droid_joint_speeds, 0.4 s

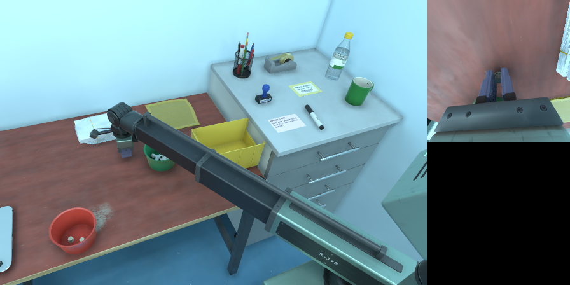R joints -31 219 229 0 -90 128, 776 439 779, 0 0 -100, 99 -12 0, 13. Torso joints 492. Base. Camera -54 516 1638, 63 -34 -70, -40 -91 8

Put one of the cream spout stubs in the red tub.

[0.00, 0.000, 0.000, 0.00, 0.00, 0.00, 0.90, 0.103, 0.000, 0.000, 0.000]
